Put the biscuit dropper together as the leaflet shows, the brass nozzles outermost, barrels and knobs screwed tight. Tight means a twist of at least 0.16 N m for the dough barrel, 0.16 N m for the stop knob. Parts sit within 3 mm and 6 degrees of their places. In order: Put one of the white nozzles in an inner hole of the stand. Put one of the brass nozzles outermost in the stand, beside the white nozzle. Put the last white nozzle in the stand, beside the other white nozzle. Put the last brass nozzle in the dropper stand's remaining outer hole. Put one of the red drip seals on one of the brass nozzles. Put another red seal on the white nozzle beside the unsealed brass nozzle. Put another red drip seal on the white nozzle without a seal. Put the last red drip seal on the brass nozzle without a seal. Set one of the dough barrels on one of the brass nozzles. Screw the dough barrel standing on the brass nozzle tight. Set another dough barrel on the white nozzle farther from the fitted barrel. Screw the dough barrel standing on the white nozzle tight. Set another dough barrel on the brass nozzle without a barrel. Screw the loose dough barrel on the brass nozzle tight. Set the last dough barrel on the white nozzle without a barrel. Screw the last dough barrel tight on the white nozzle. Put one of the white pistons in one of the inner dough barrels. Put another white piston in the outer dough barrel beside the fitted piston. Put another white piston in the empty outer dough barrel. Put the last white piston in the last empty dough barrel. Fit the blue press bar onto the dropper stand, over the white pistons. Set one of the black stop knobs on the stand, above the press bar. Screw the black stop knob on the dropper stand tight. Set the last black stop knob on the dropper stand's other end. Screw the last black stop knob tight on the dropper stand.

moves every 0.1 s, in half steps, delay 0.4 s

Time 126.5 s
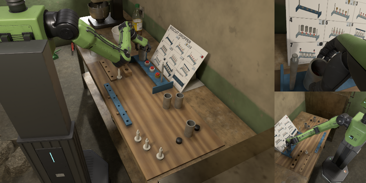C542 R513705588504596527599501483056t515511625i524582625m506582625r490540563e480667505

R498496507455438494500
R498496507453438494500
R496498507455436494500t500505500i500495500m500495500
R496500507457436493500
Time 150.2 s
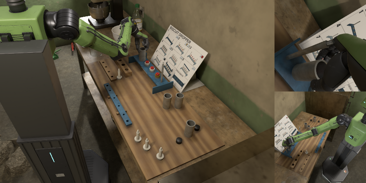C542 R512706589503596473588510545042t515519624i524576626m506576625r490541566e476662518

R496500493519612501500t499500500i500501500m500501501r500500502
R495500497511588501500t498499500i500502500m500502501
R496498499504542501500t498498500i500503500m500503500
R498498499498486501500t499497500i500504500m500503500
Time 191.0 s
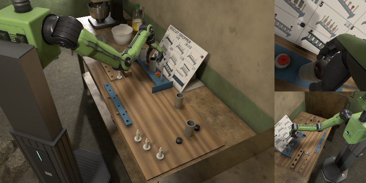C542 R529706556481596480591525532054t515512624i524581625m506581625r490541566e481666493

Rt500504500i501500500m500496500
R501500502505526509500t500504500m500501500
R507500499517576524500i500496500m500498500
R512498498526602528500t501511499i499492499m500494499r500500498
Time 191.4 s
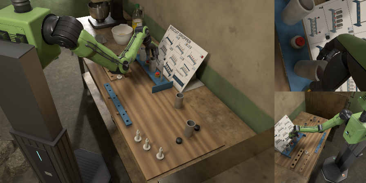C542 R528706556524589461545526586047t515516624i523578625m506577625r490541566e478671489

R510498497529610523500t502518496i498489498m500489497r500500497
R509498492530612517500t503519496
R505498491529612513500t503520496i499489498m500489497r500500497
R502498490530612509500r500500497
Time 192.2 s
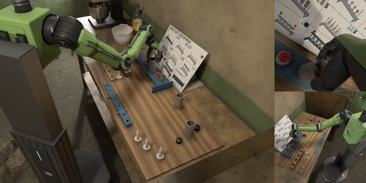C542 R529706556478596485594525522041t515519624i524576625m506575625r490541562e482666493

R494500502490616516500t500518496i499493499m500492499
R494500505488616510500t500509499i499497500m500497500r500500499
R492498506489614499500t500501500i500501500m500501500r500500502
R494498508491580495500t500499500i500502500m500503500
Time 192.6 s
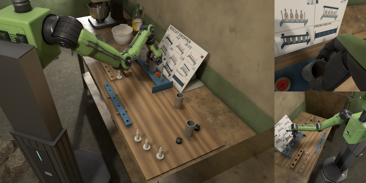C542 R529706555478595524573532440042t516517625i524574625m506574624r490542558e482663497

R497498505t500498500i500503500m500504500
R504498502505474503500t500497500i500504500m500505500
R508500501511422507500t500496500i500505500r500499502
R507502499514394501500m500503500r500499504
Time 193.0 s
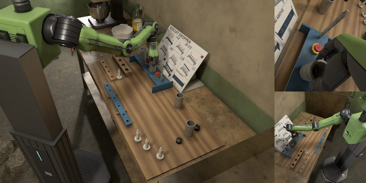C542 R528706555497596527503527404044t516516625i524575625m506574625r490542558e483650510

R504500502515388493500r500499505
R500500503510388487500t499500499i499500500r500499504
R499498506501388486500r500499503
R498500510491386489500t499501500
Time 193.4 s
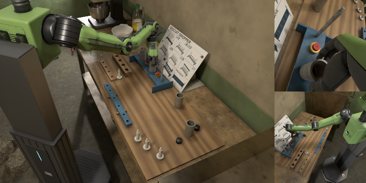C542 R529706555487595528531531410053t516512625i524580625m506580625r490541560e483657503

R500500513481386492500
R499500511474388493500
R496500511470388491500m500501501
R492502509470388488500
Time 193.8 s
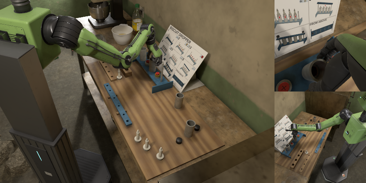C542 R529706555475596515589529465054t515512624i524581625m506581625r490540565e482666492

R489502506470390483500t500501500i500499500m500499500
R488502504471390477500t500505500i500495500m500495500
R487502503472390472500m500495500
R488504502480420475500t500505500i500495500m500495500
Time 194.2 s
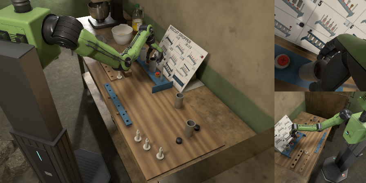C542 R529706556484596477589524540054t515513625i523581625m506581625r490540566e481667493

R493502501490464488500t500504500i501500500m500495500
Rt500499500m500499500
Rt500507499i500496500m500497499
R498500501500500500500t501515497i499491499m500493498r500500497
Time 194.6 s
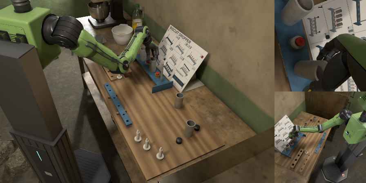C542 R528706556528588461540527588046t515516625i523578625m506577625r490540566e477672488

R503500500508528509500t501520495i499489498m500491497
R507498499518572522500t501519496i499490498r500500497
R512498498526600528500t502520496i499488498m500490497r500500497
R510498497527610524500
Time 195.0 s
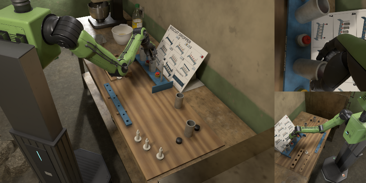C542 R528706556534586462533528590044t515517625i524578625m506575625r490540566e477672488

R508498494529612520500t503520496r500501497
R505498491530612514500
R502500490529612510500i498490498m500490498r500501497
R500502490528612508500t503519496
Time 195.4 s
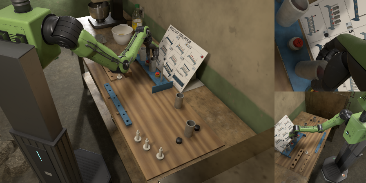C542 R529706556499594466572524565041t514519624i524575625m506574624r490540561e480668492

R495502491522614508500
R495502494513614510500t503518496i499491498m500491498r500501499
R496502498501614514500t501518496
R494502502491616518500t500518496i499493499m500492499r500501499
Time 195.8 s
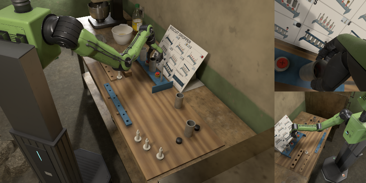C542 R529706556474597500597526496041t515519624i524575625m506575624r490541558e482666492

R494500505488616510500t500510499i499497500m500497500
R494498508487614500500t500501500i500501500m500501500r500499501
R494498508491586495500t500499500i500502500m500503500r500499501
R497498505495538497500t501498500i500504500m500504500
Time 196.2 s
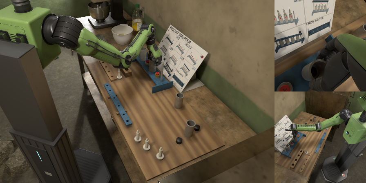C542 R529707555481594527560533427042t517517625i524574625m506574624r490542556e483660501

R503500503504480502500t501497500i500504500m500504500
R507500502509426508500t500496500i500505500m500504500r500499503
R507500499514396504500t499497500i500503501r500499505
R506500501515388493500t499499500m500502501r500499506
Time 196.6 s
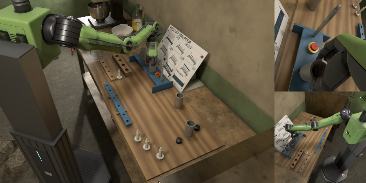C542 R528707555498596527500527404044t516516625i524576625m506575624r490541557e483650510

R500500503510388487500t499500500r500500505
R499498506501388486500r500500504
R499500508493386488500
R499502511481386492500
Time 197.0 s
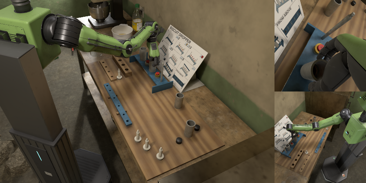C542 R529706555482594528548533419054t516512625i524581625m506580625r490540561e483660500

R497500513474388493500
R495500512471388493500
R494502508470388488500
R492502506470390483500
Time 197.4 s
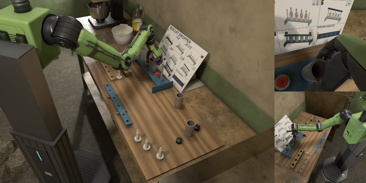C542 R529706555474596512592528473054t516512625i524581626m506581625r490540565e482666492

R488502504472390479500t499505500i500495500m500495500
R487502503472390472500
R488502502478414474500t500505500i500494500m500495500
R493502501489458486500t500504500i499499500m500495500
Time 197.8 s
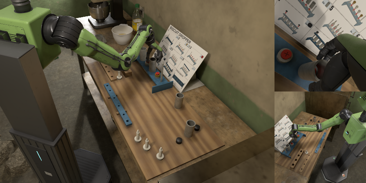C542 R529707556492595469580525554054t516512625i524581626m506581625r490540566e480668492

R500500500504514505500t500504500m500499500
R507498499516568523500t500504499i500495499m500498499
R512498498524600529500t501511498i500491498m500494498r500500498
R510498497529610526500t502518496i499488498m500490497r500500497
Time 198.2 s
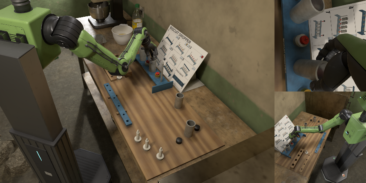C542 R528706556533586462534527590045t515517625i524578626m506576626r490540566e477672488

R509498492531612519500t503519496m499490497
R505498491530612514500t504520496i499489498m499489498r500500497
R502498490529612510500r500500497
R500500490529612507500t502519496
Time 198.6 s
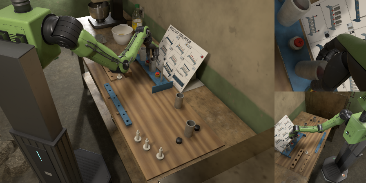C542 R529707556500594465571525566042t514518624i524576625m506575625r490540565e480668492

R498500491523612507500m500490498r500501497
R495500494513612510500t501518496i498490498
R495500497501614514500t500518496m501491498r500501497
R496500501493616516500t500517497i498492499
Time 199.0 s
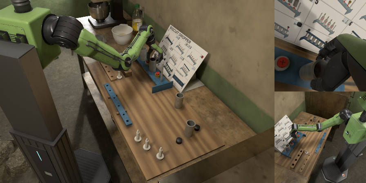C542 R529707556474597499597526497041t515519624i524575625m505574625r490540561e482667492

R494498505489618512500t500510499i499496500m500496500r500500499
R491498508488616502500t500502500i500501500m499501500r500500501
R494498508489588496500t501500500i500502500m499503500
R497498505495542497500t501499500i500503500m500504500
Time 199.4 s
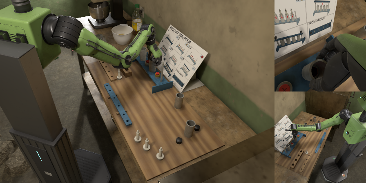C542 R529707555480594526562533428042t516517625i524574625m506573624r490541557e483660500

R503498503503486500500t501497500i500504500m500504500r500500501
R506500501511432507500t500495500i500505500m500505500r500499503
R507500499514398504500t499496499i500504500r500499505
R506500501513388494500t499499499i500502500m501502500r500499505
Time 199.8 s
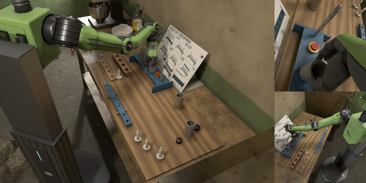C542 R528707555499597526498526404045t516516625i524576625m505575625r490542558e483649511

R501500502511388488500t499500500r500500504
R499500506504388486500r500500503
R499500508493386488500i499500500
R499500511482386491500
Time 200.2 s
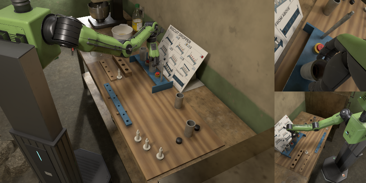C542 R529707555482594528546533418054t516512624i524581625m505581625r490540562e482660500

R499500511475388495500
R496500511471388493500
R493500511470388488500
R491502508472390484500
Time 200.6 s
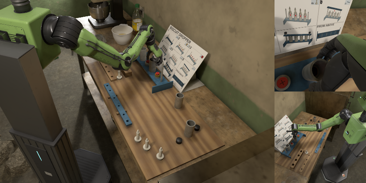C542 R529707555474596513591528471054t515512625i524582625m506581625r490540565e482666493

R488502504472390479500t500505500i500495500m500496500
R487502503472390472500
R488502502478410474500t500505500i500495500m500496500
R493502501487454485500t500504500i500495500m500496501
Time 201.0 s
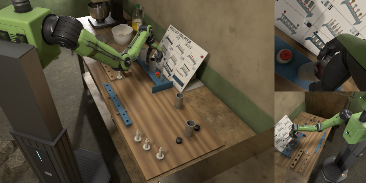C542 R529707556486596474586524545054t515512625i523582625m506581625r490540566e481667493

Rt500504500i501500500m500496501
Ri500498500m500499500
Rt500511498i500494499m500496498r500500498
R502500499505520506500t501518496i499490498m500493497r500500497
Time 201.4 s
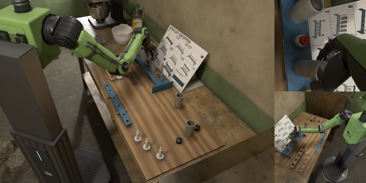C542 R528707556530587461537527589046t515516625i523578625m506577625r490540566e477672488

R507500499515562521500t501519496i499490499m500492498
R510498500523596528500t502520496i499488499m500490498r500500497
R510498497529610526500i499488498r500500497
R509500492529612520500
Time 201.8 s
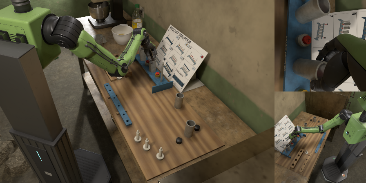C542 R528707556534586462533527590043t515518625i524577625m506575625r490540565e477672488

R506500492530612514500t504519496r500501497
R502500490529612510500t503518496i499490498
R500502490528612508500t503517496m499491498r500501497
R496502493523614507500i499491498
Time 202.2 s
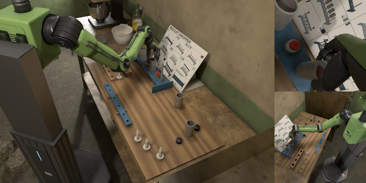C542 R529707556496594467576524560041t514519624i524576626m506575625r490540561e480668492

R495502494515614509500r500501498
R496502498503612513500t502518496
R496500501493612516500t501520496i498491499r500501499
R494500505487612513500t500513498i499495499m500495499
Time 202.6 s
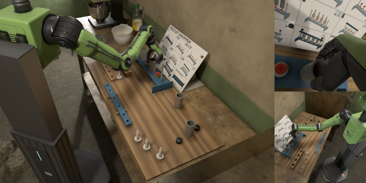C542 R529707556474596508594527481041t515519624i524575625m506575625r490542557e482666492

R492498506488614502500t500503500i500499500m500499500
R492498506491596495500t500499500i500502500m500502500r500499501
R495498507493552495500t500498500i500503500m500504500
R501498504501498502500t500497500i500504500m500505500
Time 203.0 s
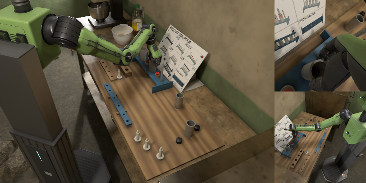C542 R529707555481594527555533424042t517517624i524574625m505574624r490543556e483661500

R507500502508440506500t500496500i500504500m500505500r500500501
R509502498512402505500i499504501r500499505
R506502498515390496500t499498500r500498506
R503500503513388487500i499500500m501501501r500499506
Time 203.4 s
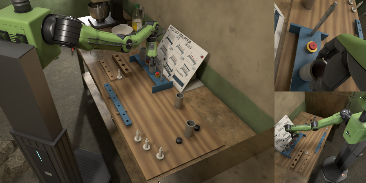C542 R528707556499596526498526404046t516516625i525577625m505576625r490542557e483649510

R499498506506388485500r500500504
R499498508495388488500r500500503
R499500511484388493500
R499500511477386493500
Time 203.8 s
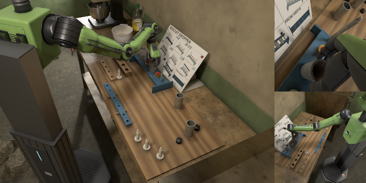C542 R529707555480594527560534427054t516512625i524582626m506580625r490540562e482663498

R498500510472388492500
R494502508471388490500
R491502508470388486500
R489502506471390480500t500505500i500495500m500495500
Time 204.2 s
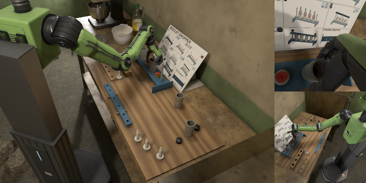C542 R529707556474597500596526495054t515512625i523581625m506581626r490540566e482666492

R488502504473390473500
R488502502476404473500t500505500i500495500m500495500
R492502499486444483500t500504500i500495500m500495500
R496502501495482494500t500504500i501500500
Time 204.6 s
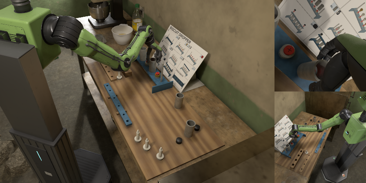C542 R528707556499594465573525564054t515512625i523581625m506581626r490540566e479669492

Rt500504499i500498500m500498499
Rt500512498i500494499m500495498r500500498
R500500500503510503500t501521495i499489498m500491497r500500497
R503498500507536512500t503530492i499484497m499486496
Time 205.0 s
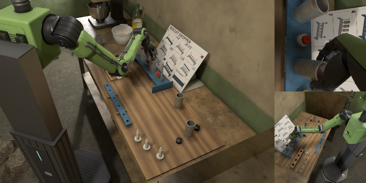C542 R528707556533586462534527590045t515517625i523577625m506575626r490540566e477672488

R506498501514560520500t503530492m499486496r500500497
R506498501516570520500t504531491i498482496m500484495r500500497
R506498498518572519500
R505498496518574516500t506531491i498484497r500501497
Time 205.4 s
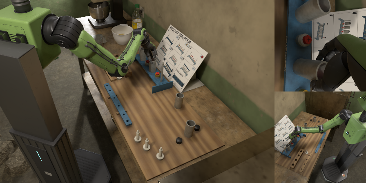C542 R528707556532587462535527590042t515518624i524576625m506574625r490540564e477672488

R503498495519576513500
R502498493519576510500t509529492i498486497m499485496r500501497
R502500493515568509500
R501500494508540506500t511526493i498488497m499485496r500501498
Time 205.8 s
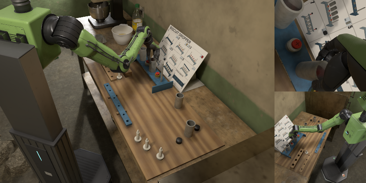C542 R529707556498594466573524563040t512519624i524574625m506574625r490540560e480668492

R499500496503516503500t515525494
Rt517524494i497490498m499486496r500502499
Rt518524495m498486497
Rt512516498i498494499m499491498r500501500
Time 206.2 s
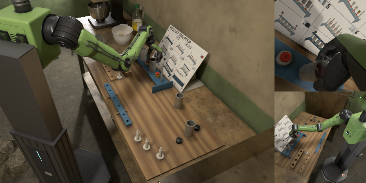C542 R529707556479597485594524525039t507520623i525573625m507575625r490542557e481667493

Rt503504500i500498500m500498500r500499500
Rt500499500i500501500m500501500
Rt500498500i500502500m500502500
Rt500497500i500503500m500503500
Rt501493500i500505500m500504500r500499501
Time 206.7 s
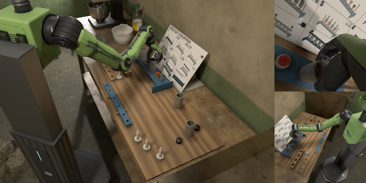C542 R529707556479597486594524523040t506519624i525574625m507575625r490543556e481667492

Rt505493500i499508500m500508500r500499505
Rt507495500m499505500r501498506
Rt506499500i499502500m499501500r501498506
R500498500500500500500r500499505
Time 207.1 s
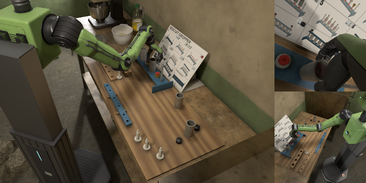C542 R529707556478597486594525522048t506515624i525578625m507579625r490542556e481667492

R500492500t502497500i500502500m500502500r500500504
R500470500500502500500t502497501
R502446496500506500500
R507426486499512498500
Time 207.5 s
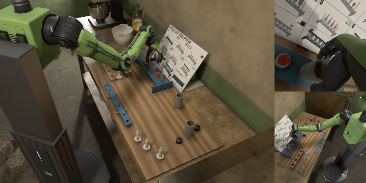C542 R529707556478596486594525522057t513511624i524583625m506583625r490540563e481667493

R516422466497520497500
R534440431495536494500
R547464402491544489500
R551484389489536483500
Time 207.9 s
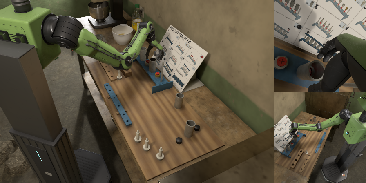C542 R529697555478597487596524517063t515508625i524585625m506586625r490540566e484664493

R553496387486524480500
R553506387484520480500
R553514387482522481500
R552520390482528484500
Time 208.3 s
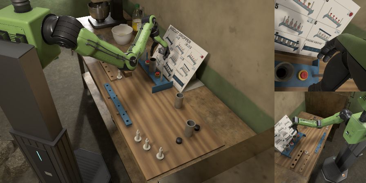C542 R538688537483598487598516490063t515508625i524585625m506586625r490540566e491663483

R554526392481534487500
R552530396482540491500
R546534405486548496500
R540534423491554502500
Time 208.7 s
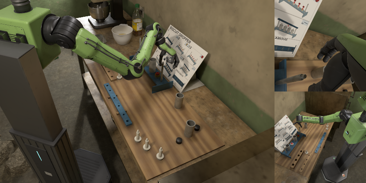C542 R548690516493597478597502475063t515508625i524585625m506586625r490540566e496662469

R533532442497556505500
R522524461501556504500
R513518474504556502500
R505512483506556498500
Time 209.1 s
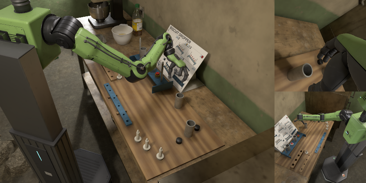C542 R559697494488595471583493445063t515508625i524585625m506586625r490540566e500659461

R503514487505550496500
R503524487505534496500
R501530489503518497500
R499520493
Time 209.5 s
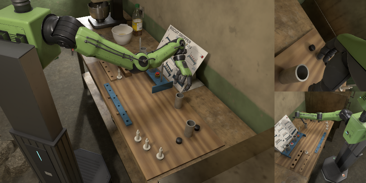C542 R563702486474595482549497413063t515508625i524585625m506586625r490540566e504651472

hold
hold
R500498500500500500500
hold
